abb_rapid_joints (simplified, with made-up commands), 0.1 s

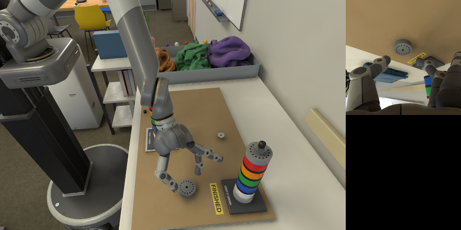R joints 15 54 -28 101 62 8 -120, 563 -443 80, 23 -43 -87, 88 48 -1, 67, tips 0 -46 175, 30 125 157, 0 44 178, -30 118 162. Torso joints 844. Base. Camera 520 -766 626, 4 75 -67, 99 -10 -5
MoveAbsJ [14.7,54.4,-27.7,101.1,61.7,7.6,-119.8], v10, fine, tool0;
g_MoveTo 67.3;
Set_thumb [0.0,-46.1,175.3];
Set_index [30.3,124.5,157.2];
Set_middle [0.0,44.5,178.0];
Set_ring [-30.3,118.5,162.4];
Set_torso [843.6];
Set_base [0.0,0.0,0.0];

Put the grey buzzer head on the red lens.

MoveAbsJ [16.2,54.7,-25.8,100.6,62.9,5.3,-120.0], v80, fine, tool0;
g_MoveTo 67.7;
Set_thumb [0.0,-45.8,175.4];
Set_middle [0.0,44.9,178.0];
Set_ring [-30.3,121.9,159.1];
Set_base [-0.1,0.0,0.0];
